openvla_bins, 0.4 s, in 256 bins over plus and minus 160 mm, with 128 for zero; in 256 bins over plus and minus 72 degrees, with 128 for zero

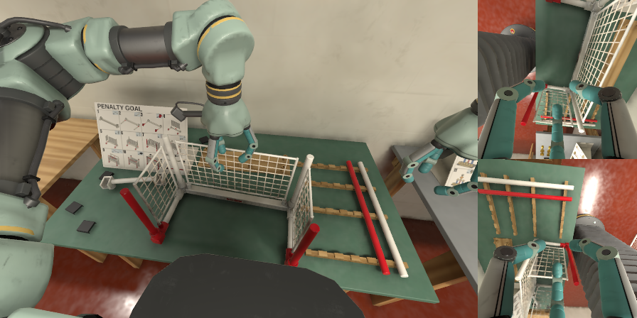R 378 37 400, 0 70 72, -55 60 -58, 44, tips 0 -30 146, 26 15 146, -26 15 147. L -25 -4 452, 0 70 72, -48 -63 61, 46, tips 0 31 147, 27 -15 147, -27 -15 147. Base. Head 8 46. Camera 715, 0 -69 -72

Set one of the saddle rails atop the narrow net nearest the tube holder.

128 128 128 128 128 128 78 128 128 128 128 128 128 128 128 128 50 113 164 128 134 133 82 128 128 128 128 128 128 128 128 128 128 128 128 128 128
